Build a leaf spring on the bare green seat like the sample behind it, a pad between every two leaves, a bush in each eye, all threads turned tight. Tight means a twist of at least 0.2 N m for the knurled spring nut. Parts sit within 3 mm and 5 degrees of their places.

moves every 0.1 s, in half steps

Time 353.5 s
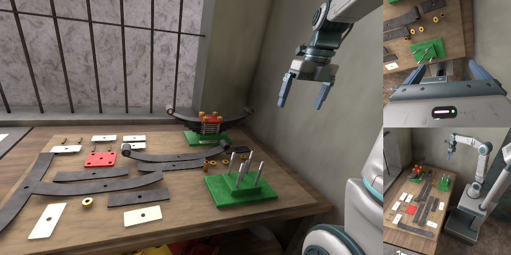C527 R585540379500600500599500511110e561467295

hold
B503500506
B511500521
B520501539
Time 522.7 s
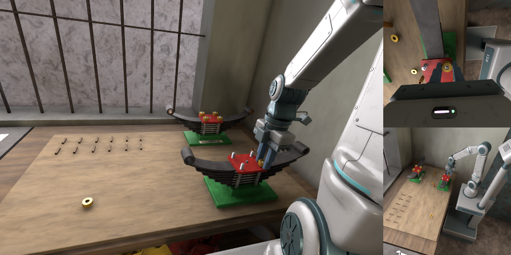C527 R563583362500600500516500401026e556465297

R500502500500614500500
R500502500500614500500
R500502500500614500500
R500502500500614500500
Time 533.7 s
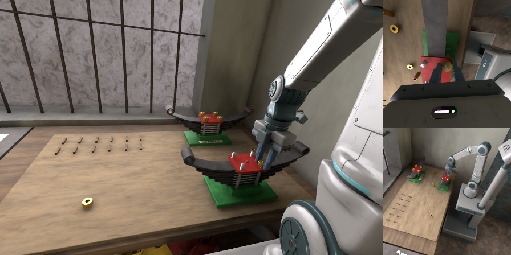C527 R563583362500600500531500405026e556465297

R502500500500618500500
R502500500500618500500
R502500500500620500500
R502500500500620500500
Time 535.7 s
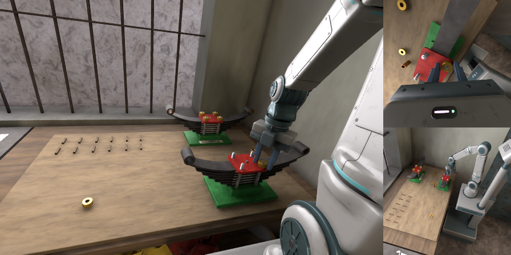C527 R563584362500600500580500440034e556465297

R500500500500380500500
R500500500500382498500
R500500500500382498500
R500500500500380500500
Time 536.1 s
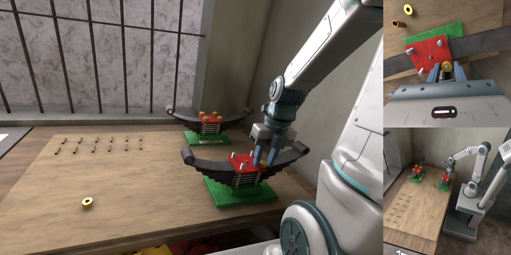C527 R563584362500600500598500519034e556465297

R500500500500380500500
R502500500500382500500
R500500500500382500500
R500500500500382500500
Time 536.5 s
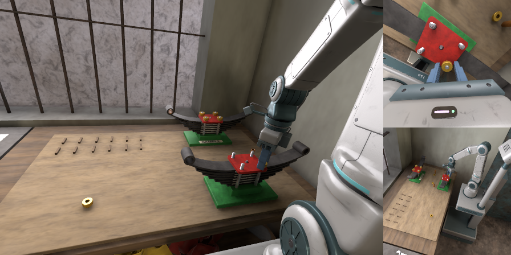C527 R564584362500600500552500586034e556465297

R500500500500380500500
R500500500500380500500
R500500500500388500500
R500500500500428500500
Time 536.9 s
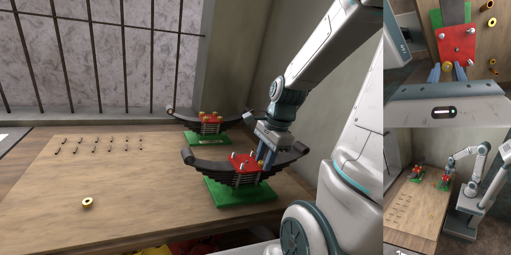C527 R563584362500600500472500596034e556466297

R500500500500472500487
hold
R500500500500510500500
R500500500500548500500
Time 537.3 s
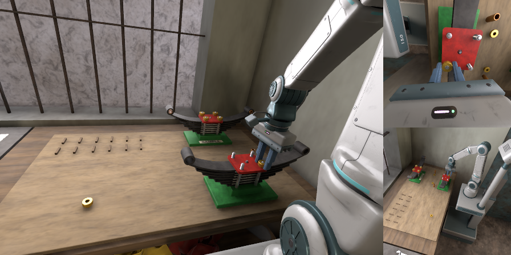C527 R563584362500600500462500593026e556466297

R500500500500590500494
R500500500500614500500
R500500500500618500500
R500500500500618500500
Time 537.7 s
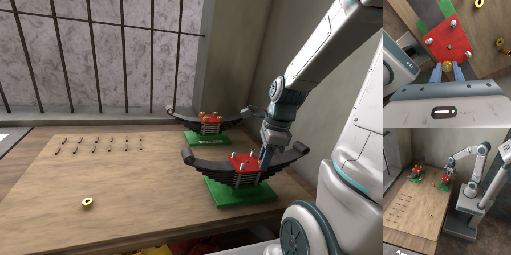C527 R563584362500600500532500595026e556466297

R500500500500618500500
R500500500500620500500
R500500500500620500500
R500500500500618500500
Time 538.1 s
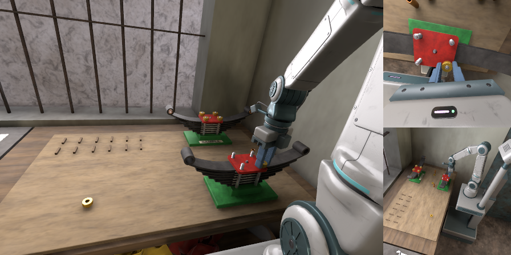C527 R563584362500600500592500540026e556466297

R500500500500618500500
R500500500500620500500
R500500500500620500500
R500500500500618500500
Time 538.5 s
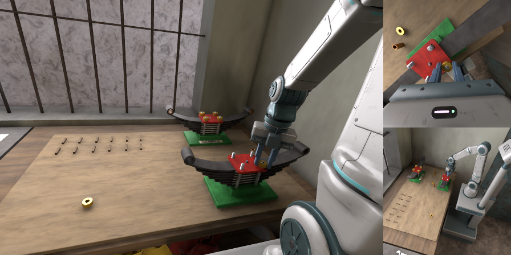C527 R563584362500600500591500459026e556465297

R500500500500618500500
R500500500500618500500
R500500500500620500500
R500500500500620500500
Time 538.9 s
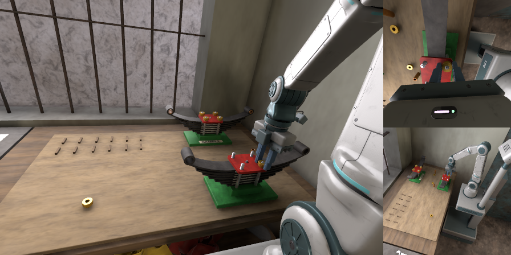C527 R563584362500600500531500405026e556466297

R500500500500620500500
R500500500500618502500
R500500500500618502500
R500500500500618500500
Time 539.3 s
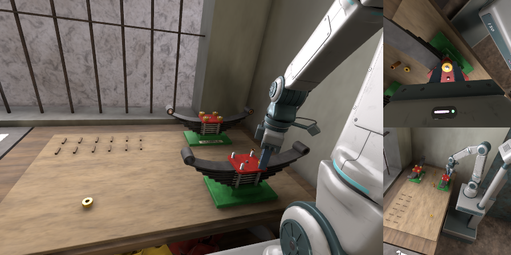C527 R563584362500600500450500413026e556466297

R500500500500612500500
R500500500500574500500
hold
hold
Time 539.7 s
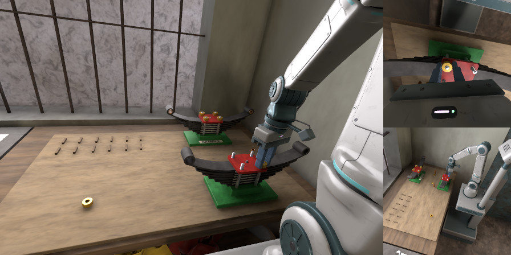C527 R563584362500600500413500451026e556466297

hold
R500500500500454500510
R500500500500408500508
R500500500500382500500
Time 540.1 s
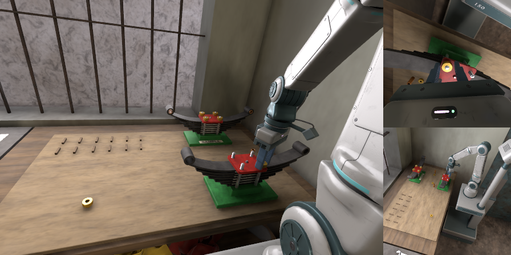C527 R563584362500600500432500427034e556466297

R502500500500380500500
R502500500500380500500
R500500500500382500500
R500500500500382500500
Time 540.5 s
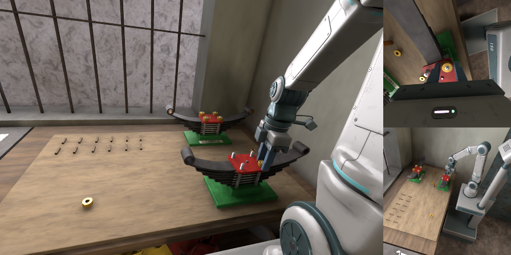C527 R564584362500600500509500400034e556466297

R500500500500380500500
R500500500500380500500
R500500500500382500500
R500500500500382500500
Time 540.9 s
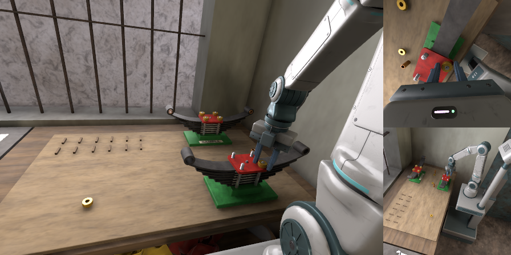C527 R564584362500600500580500440034e556466298

R500500500500380500500
R500500500500380500500
R500500500502382500500
R500500500502382500500
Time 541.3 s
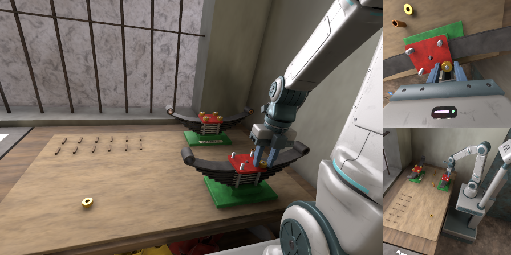C527 R564584362500600500598500519034e556466297

R500500500500380500500
R500500500500380498500
R500500500500382498500
R500498498500382500500
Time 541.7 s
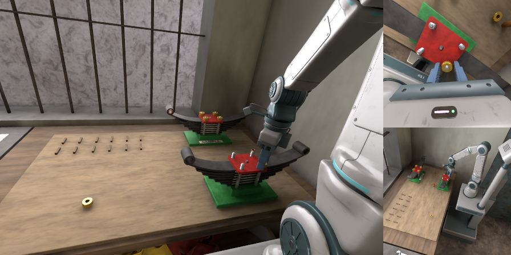C527 R563584362500600500552500586034e556466297

R500498500500380500500
R500500502500380500500
R500500500500390500500
R500500500500428500500
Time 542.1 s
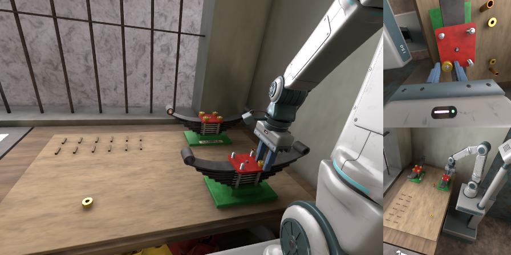C527 R563584362500600500473500596034e556466297

R500500500500472500487
hold
R500500500500510500500
R500500500500548500500
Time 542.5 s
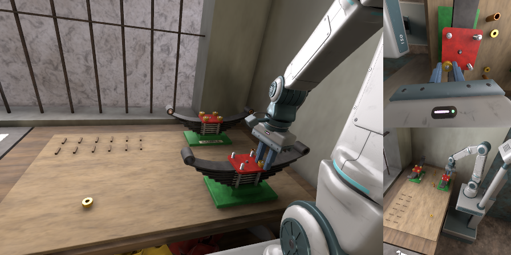C527 R563584362500600500462500593026e556466297

R500500500500590500500
R500500500500614500495
R500500500500618500500
R500500500500618500500
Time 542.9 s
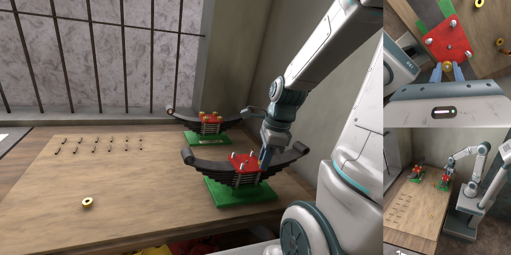C527 R563584362500600500532500595026e556466297

R500500500500618500500
R500500500500620500500
R500500500500620500500
R500500500500618500500
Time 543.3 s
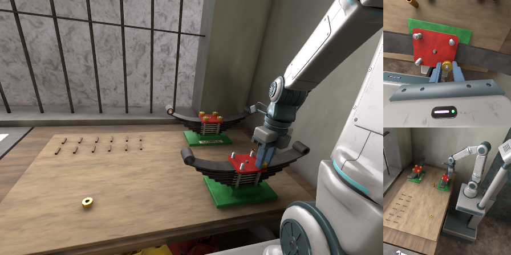C527 R563584362500600500592500540026e556466297

R500500500500618500500
R500500500500620500500
R500500500500620500500
R500500500500618500500
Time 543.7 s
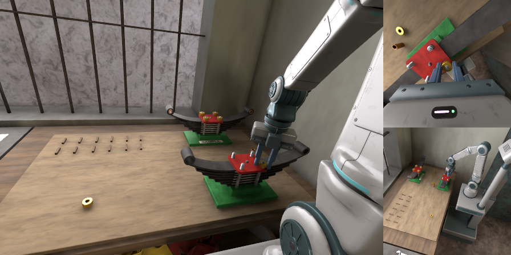C527 R563584362500600500591500459026e556466297

R500500500500618500500
R502500500500620500500
R502500500500620500500
R502500500500618500500
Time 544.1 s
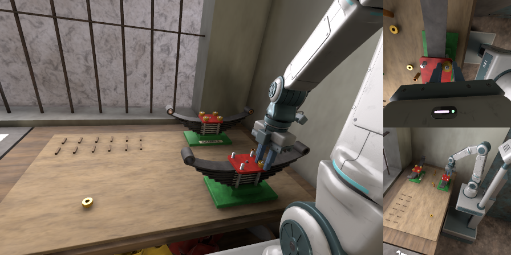C527 R563584362500600500530500405026e556466297

R502500500500618500500
R500500500500620500500
R500500500500620500500
R500500500500618500500
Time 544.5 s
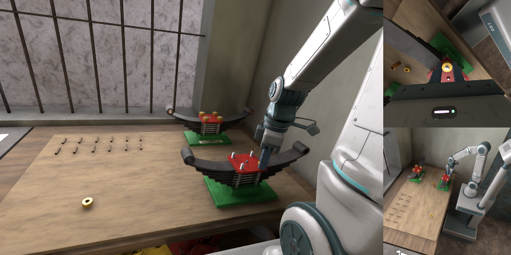C527 R563584362500600500450500414026e556466298

R500500500500610500500
R500500500500572500500
R500500500500530500500
hold
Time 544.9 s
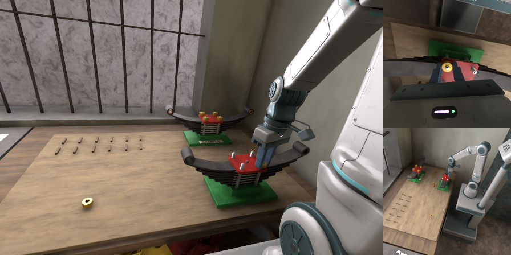C527 R563584362500600500413500451026e556466298

hold
R502500500500454500510
R502500500500408500508
R500500500500382500500
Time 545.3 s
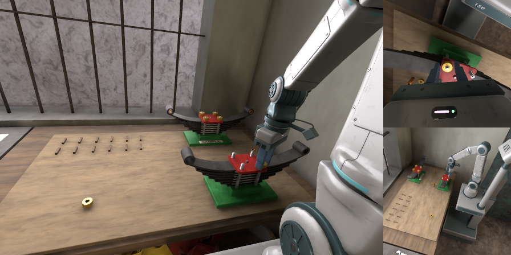C527 R564584362500600500432500427035e556466298

R500500500500380500500
R500500500500380500500
R500500500500382500500
R500500500500382500500
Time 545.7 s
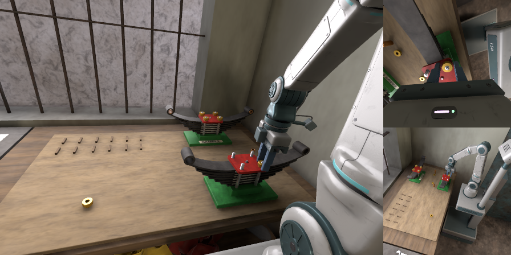C527 R564584362500600500508500400034e556466298

R500500500500382500500
R500500500500380500500
R500500500500380500500
R500500500500380500500
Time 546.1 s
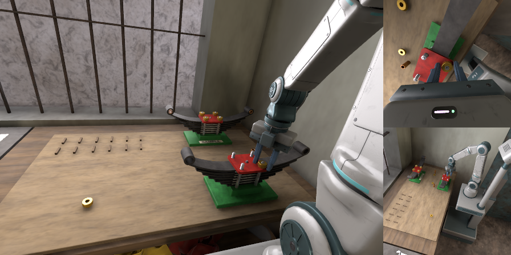C527 R563584362500600500580500440034e556466298

R500500500500382500500
R500500500500382500500
R500500500500382500500
R500500500500380500500
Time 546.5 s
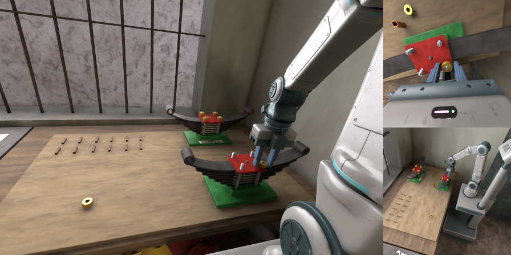C527 R563584362500600500598500519034e556466298

R500500500500380500500
R500500500500380498500
R500500500500390498500
R500500500500428500500
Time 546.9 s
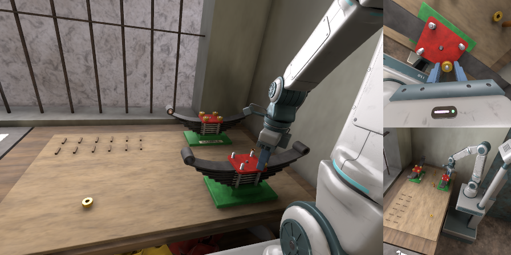C527 R563584362500600500553500585034e556466298

R500500500500472500482
hold
hold
hold
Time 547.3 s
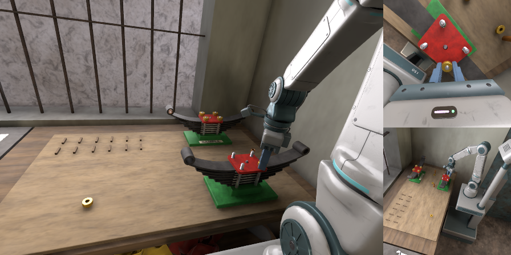C527 R563584362500600500542500591025e556466298

R500500500500546500500
R500500500500590500500
R500500500500612500500
R500500500500612500500
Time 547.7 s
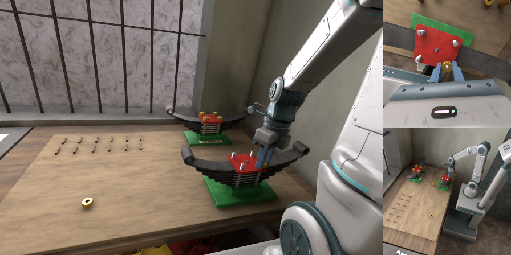C527 R563584362500600500586500552025e556466298

R500500500500612500500
R500500500500612500500
R500500500500612500500
R500500500500614500500
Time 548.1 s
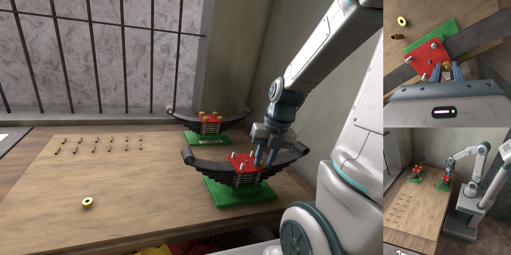C527 R563584362500600500597500476025e556466298

R500500500500614500500
R500500500500614500500
R500500500500612500500
R500500500500614500500
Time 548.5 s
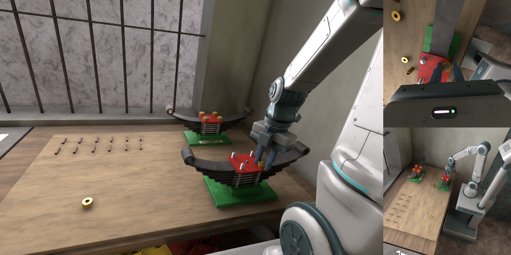C527 R563584362500600500551500414025e556466298

R500500500500614500500
R500500500500610500500
R500500500500584500500
R500500500500558500500
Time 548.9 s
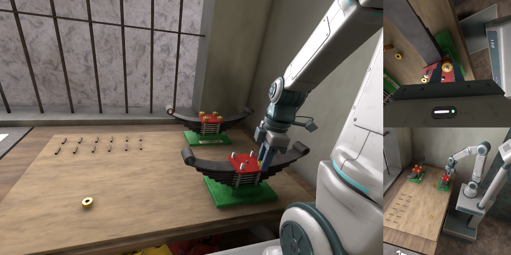C527 R563584362500600500487500401025e556466298

R502500500500542500500
R500500500500492500500
hold
hold
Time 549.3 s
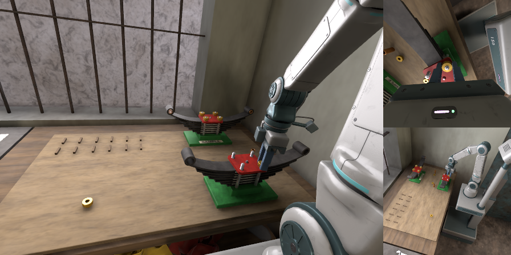C527 R563584362500600500486500401025e556466298

hold
hold
R500500500500522500500
R500500500500546500500
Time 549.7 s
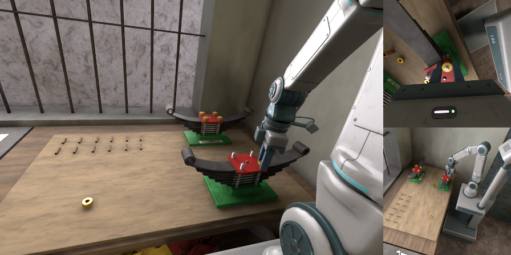C527 R563584362500600500478500402025e556466298

R500500500500566500500
R500500500500576500500
R500500500500574500500
R500500500500564500500
